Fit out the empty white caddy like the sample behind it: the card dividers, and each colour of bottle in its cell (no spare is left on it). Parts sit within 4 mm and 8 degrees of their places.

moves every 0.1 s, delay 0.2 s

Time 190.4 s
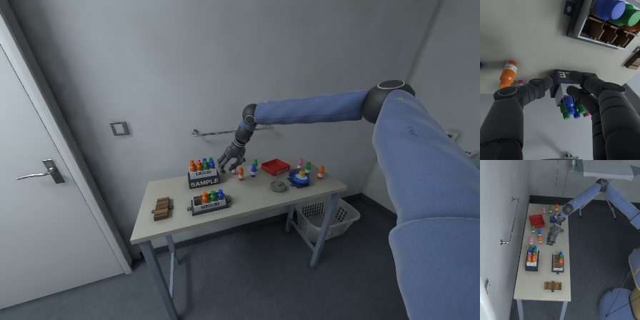C526 R484612455464590526415480451026t500475676i515524678m485523678e604514375 E481526

R529506543503514500500e497511505
R526508538502513500500e496510505
R518509526502509499500
R509507514502505499500
R503503504501502500500
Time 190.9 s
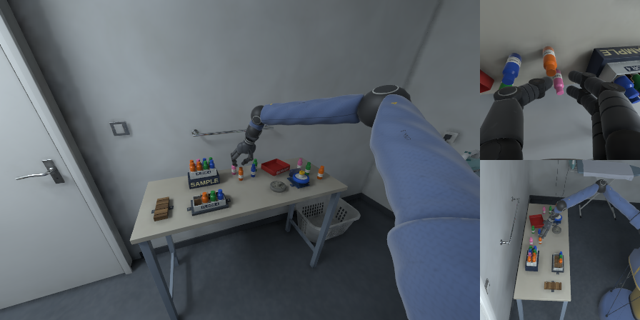C526 R500616479472589536405481473026t500475676i515524678m485523678e604517376 E481526

hold
R499498498
hold
hold
R498505499
R498511499
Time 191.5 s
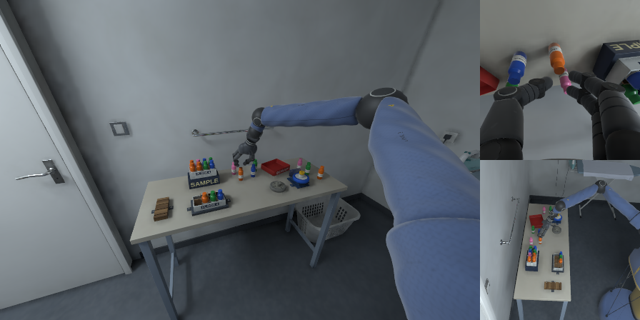C526 R502618481473589537405482476026t500475676i515524678m485523678e603519376 E481526

R499514499
R499512499t500504500i500496500m500496500
R500508498t500510500i500489500m500495500
R499504498t500504500i500490500
R499501498t500504500i500495500m500495500
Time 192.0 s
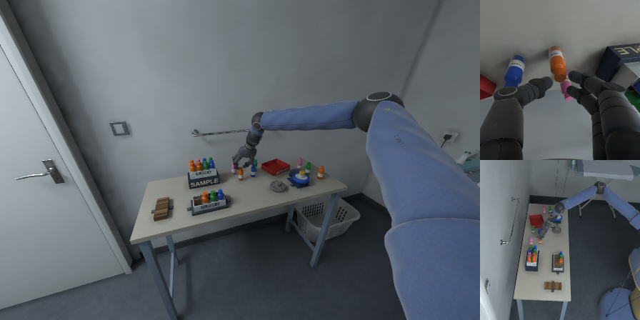C526 R501624482473589537405482476025t500476676i515524678m485523678e603522378 E481526

Rt500499500i500500499m500495500
Rm500495500
Rt500503499i500495498m500499499
Rt500507498i500492498m500498499
Rt500509497i500490498m500497498
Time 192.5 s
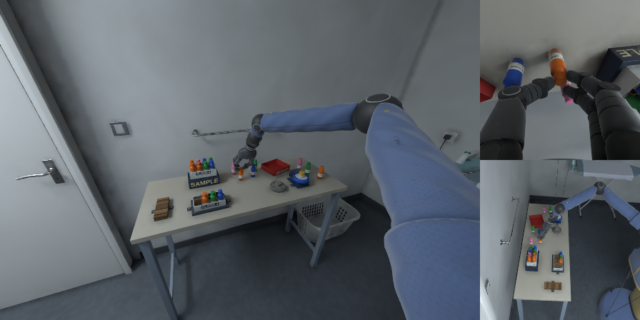C526 R501626482473589537405482476015t500480677i515519678m485515678e603523378 E481526

R499496499
R499489499t500508497i500490497
R499479498
R498466496500499499500i500489496e497484496
R496456493e497479494
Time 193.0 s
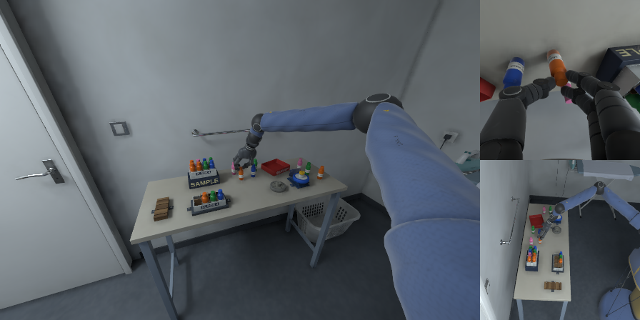C526 R501624481473589537405482476011t500482676i515518679m485512676e603522378 E481526

R490449488500497500500e497478493
R486448482500495500500e498478492
R480450474500493500500e498478492
R474454467499491500500
R469461461499489500500
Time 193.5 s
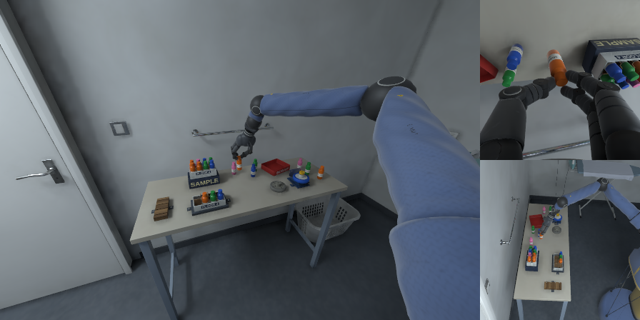C526 R498601477472589536406482471010t500482676i515518679m485512676e603510373 E481526

R466468457499488500500
R463475454498487500500e493487496
R462479452498486500500e492487497
R461484451499486501500e492491499
R461488451499486501500e491494501
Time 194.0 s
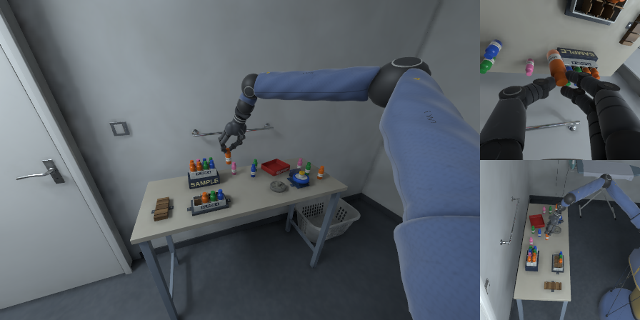C526 R481582456465589529414481453010t500482676i515518679m485512676e602500369 E481526

R461492450498485501500e489496502
R460495450498485501500
R460499451499486501500
R463507453499487500500e484503507
R472527464498489500500e487512511
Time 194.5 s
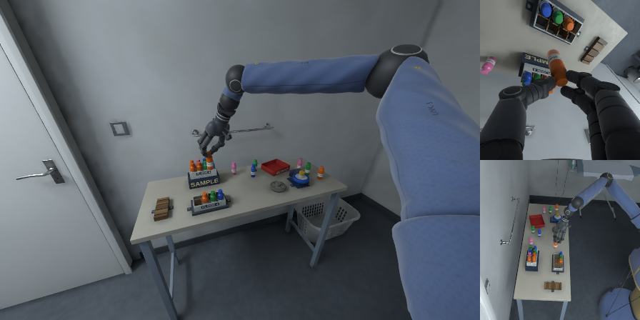C526 R460576429458589517430480432010t500482676i515518679m485512676e596495369 E481526

R482547478499493501500e492523515
R491554489499497501500e496529516
R496549494e499528514
R498537497500499501500e500522510
R499525497
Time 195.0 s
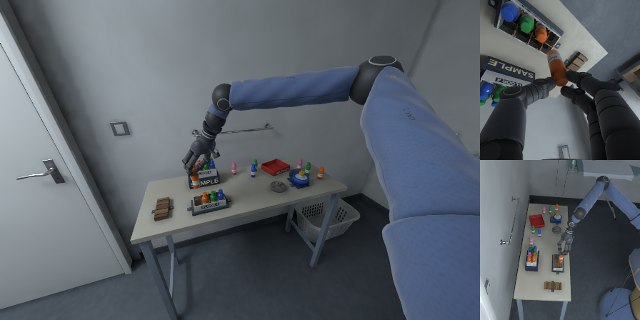C526 R447594413456589509441479422010t500482676i515518679m485512676e590501375 E481526

R500511498
hold
hold
R499499499
hold
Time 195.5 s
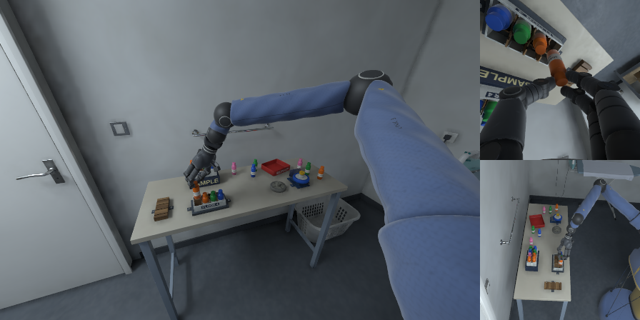C526 R447606412455589508442478421010t500482676i515518679m485512676e589508378 E481526

hold
R500503498498500500500
R500509498497500500500
R500513499498500501500
R499514499
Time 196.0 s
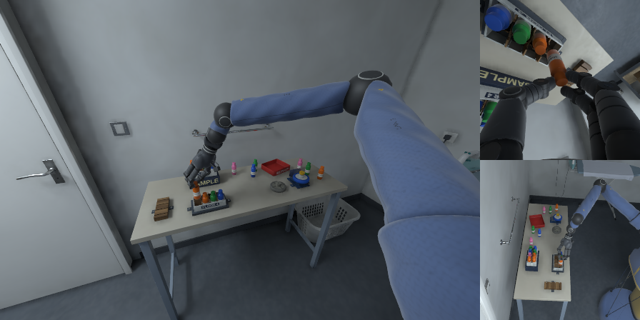C526 R447607412455589507442477422010t500482676i515518679m485512676e589508378 E481526

R499515498
R499515498e498507503
R500517498e498507503
R500517498e499511504
R500517499e499514505
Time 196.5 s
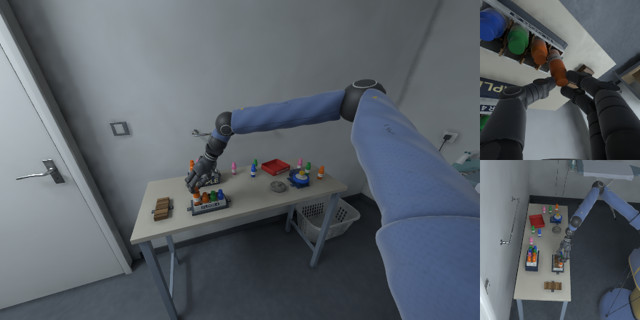C526 R447616412454589506442475422010t500482676i515518679m485512676e589513380 E481526

R500514500t500505498i500491497
R500509499t500502499i500497499
R499504498t500499500i500501500m500501500
R499500498t500498500i500502500m500503500
Rt500497500i500503500m500504500
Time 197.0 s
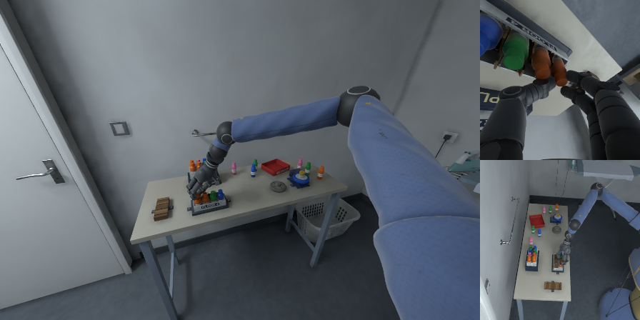C526 R447625412454589505442475422011t500482676i515518679m485512676e588518382 E481526

Rt500496500i500504500m500505500
Rt500494500i500504499m500507501
Rm500507501
Rt500497500i500501499m500506501
Rm500504501
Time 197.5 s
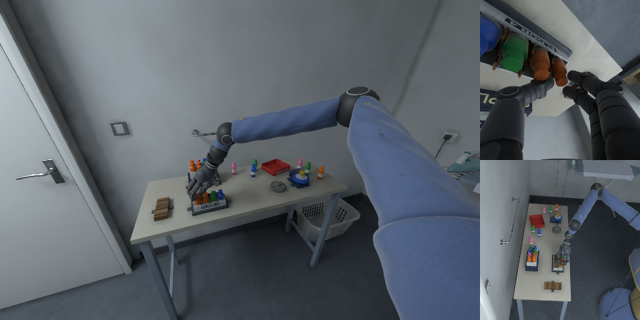C526 R447625412454589506442475422020t500477676i515523679m485517676e588518382 E481526

hold
R499493499
R500484499
R503476502500501499500t500501500
R507472507500503499500
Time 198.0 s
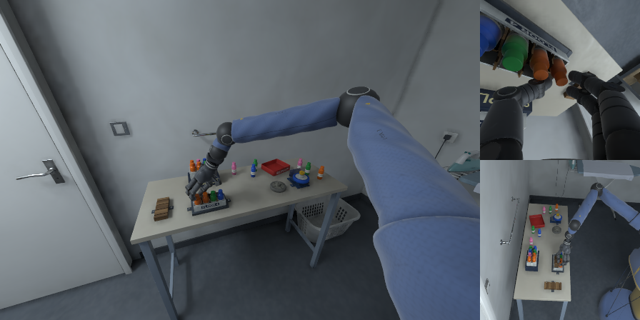C526 R447624412454589506442475422027t500474676i515524678m485523677e588518382 E481526

R517475521500506500500e513489492
R529482535501508500500
R536490543501510499500
R538496546501511499500
R538499546501511499500e517506496
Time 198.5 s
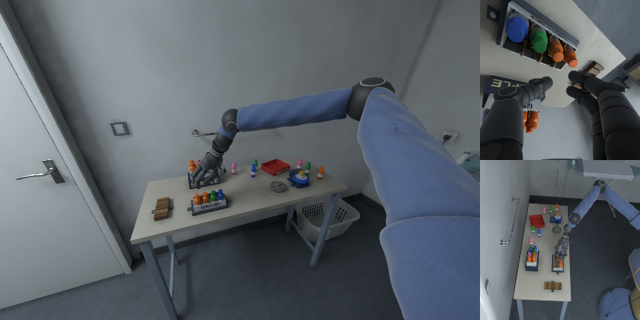C526 R455612422455589510436476427026t500475676i515524678m485523678e595512378 E481526

R538499546502512499500e514504496
R537497545502512499500e511504497
R538498545502512499500e510506498
R539499546502511499500e508506499
R538499546502511499500e505506500
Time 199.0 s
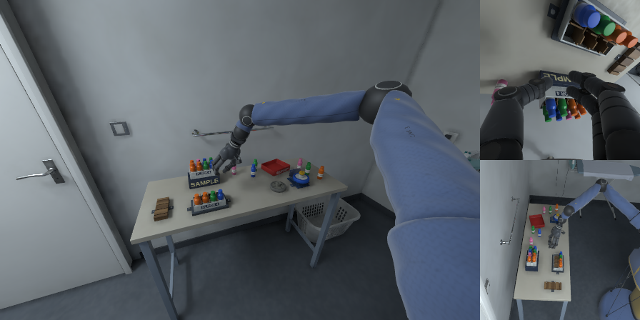C526 R476611448459589520422477442026t500475676i515524678m485523678e603514375 E481526

R538499546501512499500e503507501
R538499546501512499500e499507503
R538499546502512499500e497507504
R537499546503512499500e495508505
R537500545502511499500e492508506
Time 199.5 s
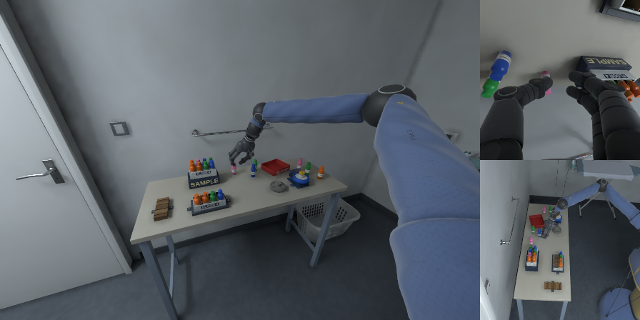C526 R498612475465589529411479460026t500475676i515524678m485523678e606517375 E481526

R538502545502511499500
R536504545502512499500
R534506543502511499500
R526507533502508499500
R516510519502506499500e489510507
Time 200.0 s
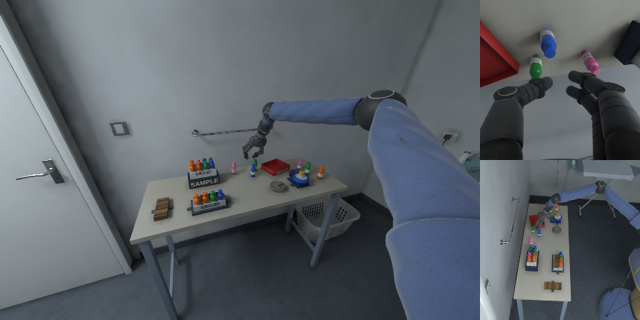C526 R519614501473589537404480479026t500475676i515524678m485523678e603521377 E481526

R507506508
hold
R499498499
hold
hold
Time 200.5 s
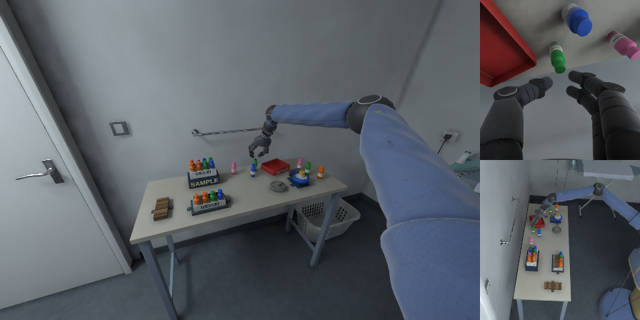C526 R528617511478588541403481487026t500475676i515524678m485523678e599524379 E481526

hold
hold
R499497498
hold
hold
hold
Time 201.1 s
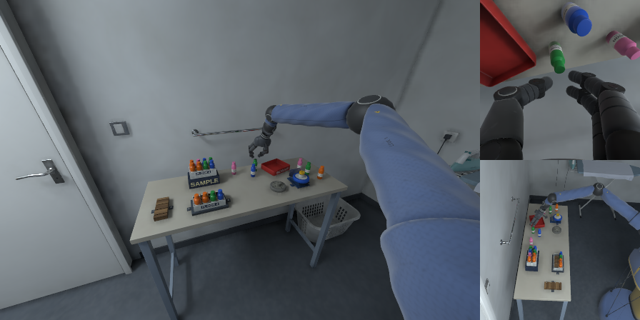C526 R528618511478588541403481487026t500475676i515524678m485523678e599524379 E481526

R498506498
R497513498
R498515499
R499512499t500504500i500496500m500497500
R500508498t500507500i500493500m500494500
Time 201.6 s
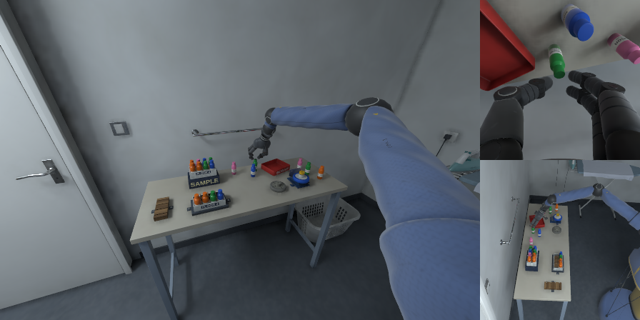C526 R527622511478589541403482487026t500475676i515524678m485523678e599525380 E481526

R500505498t500503499i500497499m500499500
Rt500502500i500497500m500498500
Ri500499500m500496500
Rt500499500i500501500m500496500
Rt500499500m500496500
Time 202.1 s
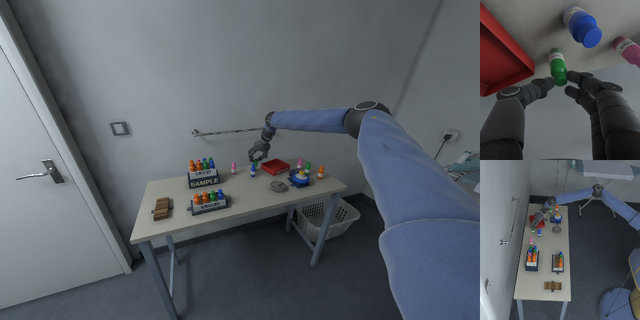C526 R527626511478588541403481487018t500480676i515520678m485520678e599528381 E481526

Rt500500501i500499500m500501500
Rt500504499i500496499m500499499
Rt500507498i500494499m500497499
Rt500502500i500500501m500497501
Rt500502499i500498499m500500501
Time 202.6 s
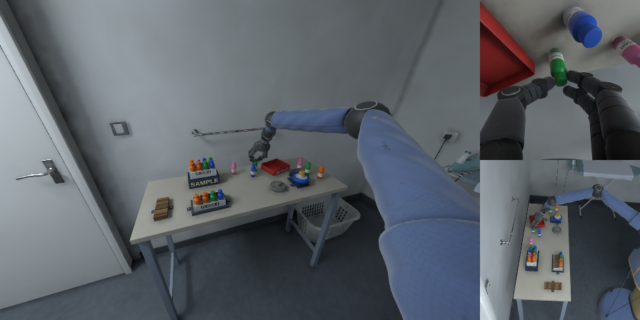C526 R528626511478588541403481487015t500480676i515519678m485516677e599528381 E481526

Rt500504498i500495498m500499499
R499494498t500507497i500492497m500497498
R499486499i500493498
R498474498
R497462495e495484498
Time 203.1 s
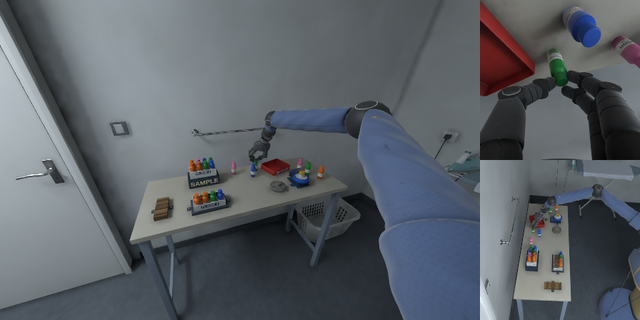C526 R527624511478588541403481487011t500482675i515519678m485513676e600528380 E481526

R493453489500497500500i500492498e497478495
R487449480500494500500m500499500e499477494
R480456470499492500500e503480492
R473467462499490500500e507485492
R469481455499487500500e510491493
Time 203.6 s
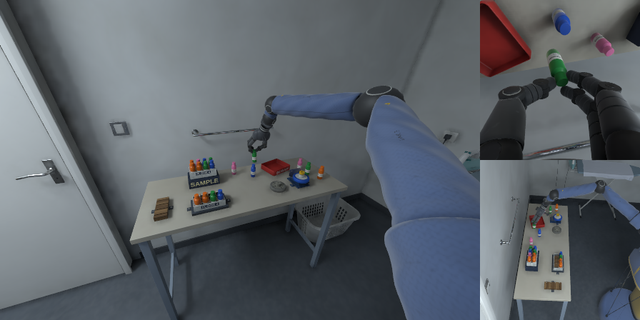C526 R523603505475588540404481482010t500483675i515520678m485511676e601517377 E481526

R467491452498486501500e511496494
R466496451498486501500e509499495
R465499450498485501500t500506499i500491497e507499496
R465499450498485501500e506500497
R465499450498486501500e504501499
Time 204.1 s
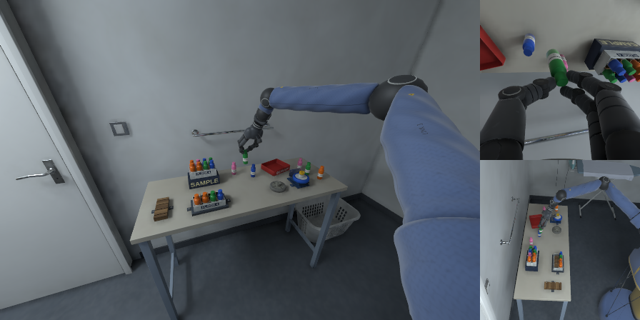C526 R506596481466589532411480459010t500483675i515520678m485511676e608511372 E481526

R465500451498486501500e502502500
R465501451498485502500i500490497m500498500e500502501
R466503450497485502500e498503502
R466504451498485501500e496503503
R466508453498486501500e493504505
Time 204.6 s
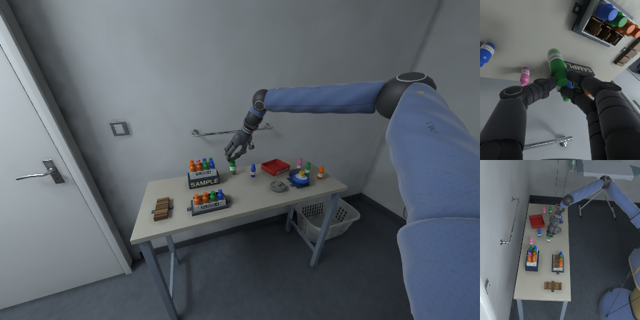C526 R487597454458589519425478438009t500483676i515519678m485510676e610509370 E481526

R468513455498487501500e492507507
R475516465498490501500e494509507
R485518479499494501500
R493513490499497501500
R498505496
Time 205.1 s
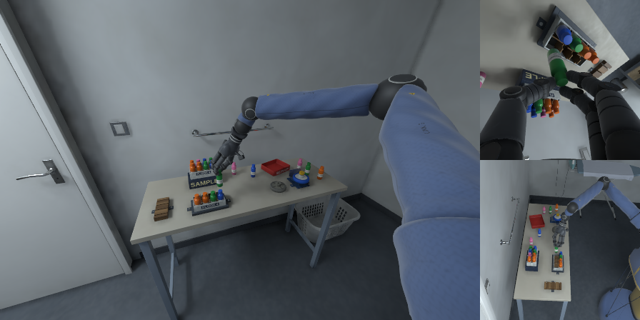C526 R472604432454588507441475423009t500483676i515519679m485509676e607510372 E481526

hold
hold
hold
R500504499502499500500
R500509499503499500500
R500513498
